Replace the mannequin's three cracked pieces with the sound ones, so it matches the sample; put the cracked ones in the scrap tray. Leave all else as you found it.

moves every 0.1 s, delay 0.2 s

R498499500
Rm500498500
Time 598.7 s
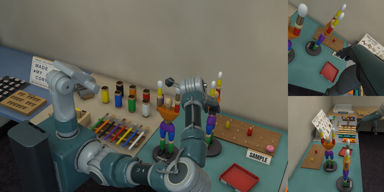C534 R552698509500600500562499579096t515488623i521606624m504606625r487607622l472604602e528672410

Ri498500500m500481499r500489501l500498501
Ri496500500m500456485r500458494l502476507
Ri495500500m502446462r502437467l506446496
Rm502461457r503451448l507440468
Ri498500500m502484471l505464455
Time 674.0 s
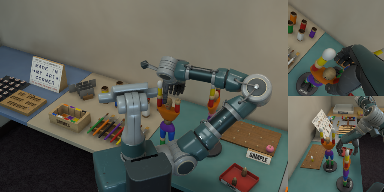C534 R526707557495600502545501589061t515510625i521586625m504585626r488585622l472587609e593659494

hold
hold
hold
R498509500
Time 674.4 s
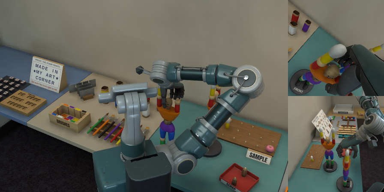C534 R526712557502600499550500587060t515510625i521584625m504584626r488585622l472587609e586652497

R497520500t500502500i500498500m500498500r500498500l500498500
R498526499t501504500i500497500
R499523499t500501500m500498500
R500516498t500505500i500494500m500493500r500494500l500495500
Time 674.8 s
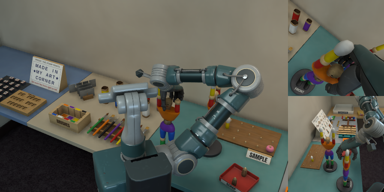C534 R526717557502600499550500587058t515510625i521583625m504583626r488584622l473585609e585653498

R499509498t500510500i500490500m500489500r500488500l500489500
Rt500504499i500498500m500499499r500493500l500494500
R499501499t501510498i500495499m500499499r500495500l500496500
Rt501516497i500492499m500497499
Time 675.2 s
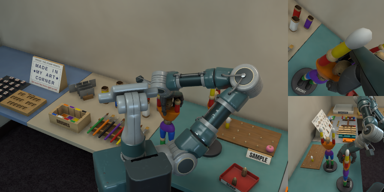C534 R526723557502600499550500587046t515516625i521577625m504576626r488577622l472579610e585654501

Rt501518497i500490499m500495499
Rt501518496i500488498m500494499r500496499l500498500
R499497498t501518496i500487498m500494499l500496500
R499495499r500496499
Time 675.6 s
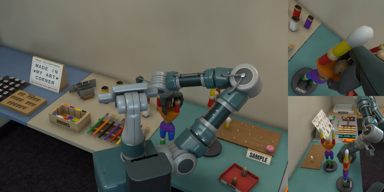C534 R526723557502600499550500587040t515521624i521576625m504576625r488574622l472575610e585654501

R499490499m500494499
R499486499
R501483501
R504481504
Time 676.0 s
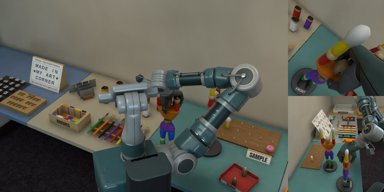C534 R526721557502600499550500587039t516521624i521575626m504574625r488573622l472571610e585654500

R510482512
R517483522e512513500
R526484532500499500500
R532485538500498500500
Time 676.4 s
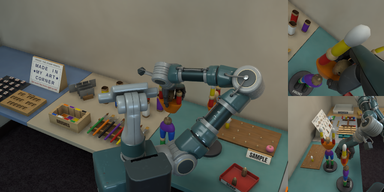C534 R529714561502600499550500587039t516520624i521575626m504574625r488573622l472571610e586654498

R536487540501497500500
R538489539501497500500t499519496
R541491537501496500500
R543493535501496499500
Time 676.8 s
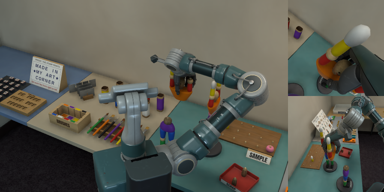C534 R542708577501600499547500588039t516520624i521575626m504574625r488572622l472571610e592661499

R545495533501495499500
R547498529501495500500
R550501525501495500500
R552504520501495500500
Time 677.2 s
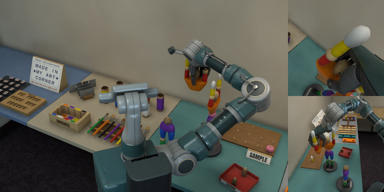C534 R558706590502600499542500591040t515520624i521574626m504574625r488573622l472571610e596667501

R553507515500496499500
R554509511501496499500
R554513507501497499500
R553517503
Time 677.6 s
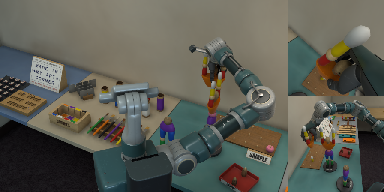C534 R583708600502600499536501593040t515520624i521574626m504574625r488573622l472571610e601677501

R551521499
R549524495
R545530490e510567501
R539534486e502590508
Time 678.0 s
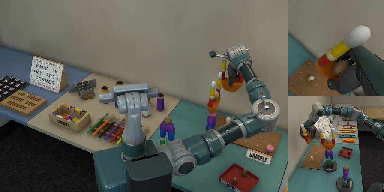C534 R605716601502600500534500594040t515520624i521574626m504574625r488573622l472571610e606689499

R533542480e494592506
R524543477
R520546471
R515546470
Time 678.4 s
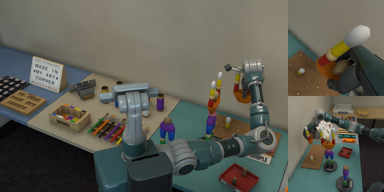C534 R619729597501600500533499594040t515520624i521574626m504574625r488573622l472571610e607720501

R511547469
R508548469
R504546471
R501543475
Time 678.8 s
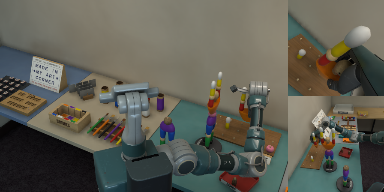C534 R627752584502600500534499594039t515520624i521574626m504574625r488573622l472571610e602745495

R498534482
R496525490
R496514496
hold
